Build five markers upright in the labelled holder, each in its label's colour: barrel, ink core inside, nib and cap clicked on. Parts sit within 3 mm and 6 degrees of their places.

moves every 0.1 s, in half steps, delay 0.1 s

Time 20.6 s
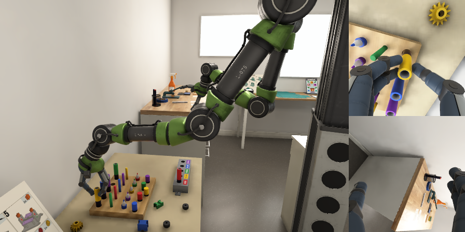C516 R521569587438554556460416537126t500425646i512574647m488574647e606563510 L428627432506600501400506493013t500515645i512485646m488485646e524551412

L502500498t500498499
hold
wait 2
L502472500
L502444500
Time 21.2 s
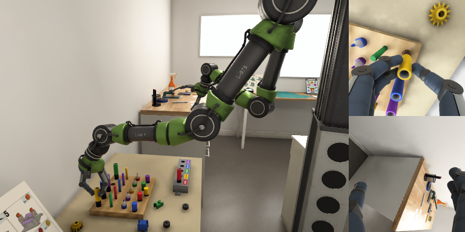C516 R521569587438554556460416537126t500425646i512574647m488574647e606563510 L428627432506600501400506493012t500515645i512485647m488485647e525551412

L502404500
L510382504
L536382520500502500500
L568402541500504500500
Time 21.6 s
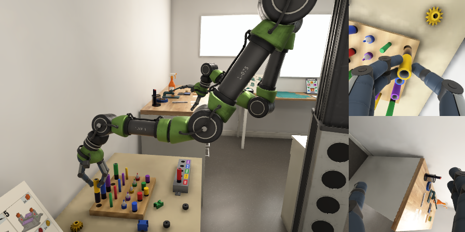C516 R521569587438554556460416537126t500425646i512574647m488574647e606563510 L428612432505600501400506493012t500515645i512485647m488485647e528553412

L597434557500506498500
L615460567500508498500
L623480573500510498500
L625492573500510498500
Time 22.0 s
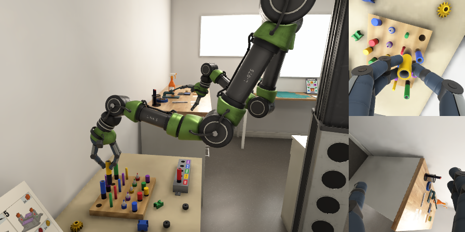C516 R521569587438554556460416537126t500425646i512574647m488574647e606563510 L441602440505600501400505496012t500515645i512485647m488485647e537557412

L625496575500510498500
L625498575500510500500
L625500575500510500500
L627502573500510500500
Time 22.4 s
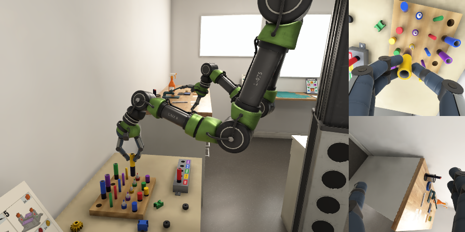C516 R521569587438554556460416537126t500425646i512574647m488574647e606563510 L461601452506600500400506502012t500515645i512485647m488485647e550561411

L625506573500510498500
L625510573502508498500
L625516573502508498500
L623524571502510498500
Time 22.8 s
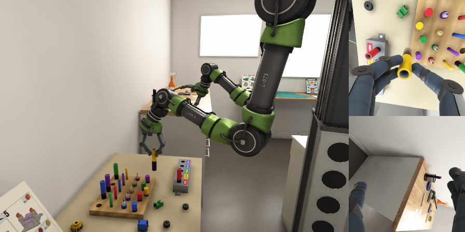C516 R522569587438554556460416537126t500425646i512574647m488574647e606563510 L482602465505600499400505507012t500515645i512485647m488485647e560563409

L615538567
L603550561500508500500
L578560545
L552560529
